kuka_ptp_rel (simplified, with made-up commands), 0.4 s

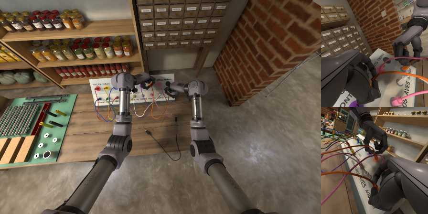R joints 37 -5 75 46 -81 -41, 637 -58 912, 0 40 -91, 59 74 33, 0, tips 16 35 109, 22 56 110, 5 44 74, -11 40 66, -27 37 59. L joints 42 -7 74 38 -76 -32, 681 62 958, 8 -40 -91, -71 62 -33, 0, tips 16 -35 109, 22 -57 110, 5 -44 74, -11 -40 66, -27 -38 59. Torso joints 444. Base. Head 0 63. Camera 223 0 1538, 45 0 -89, 0 -100 0

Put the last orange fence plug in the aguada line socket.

R: PTP_REL {A1 1.30, A2 0.06, A3 -3.78, A4 0.28, A5 2.13, A6 -1.46}
R: SET_thumb({thumb_x 0.8, thumb_y 10.4, thumb_z -4.0})
R: SET_index({index_x -1.3, index_y -9.3, index_z -4.2})
R: SET_middle({middle_x 0.0, middle_y 0.1, middle_z -5.4})
R: SET_ring({ring_x 0.1, ring_y -0.1, ring_z -5.2})
R: SET_little({little_x -0.5, little_y -0.1, little_z -3.1})
L: PTP_REL {A1 1.45, A2 0.39, A3 -3.74, A4 0.78, A5 1.87, A6 -1.51}
L: GRIP(0.0)
L: SET_thumb({thumb_x 1.0, thumb_y -6.9, thumb_z -4.8})
L: SET_index({index_x -1.7, index_y 10.0, index_z -4.9})
L: SET_middle({middle_x 0.0, middle_y 0.5, middle_z -3.9})
L: SET_ring({ring_x 0.2, ring_y -0.5, ring_z -4.8})
L: SET_little({little_x 0.3, little_y 0.3, little_z -3.3})
SET_base({forward -0.3, left 0.0, turn_left 0.00})
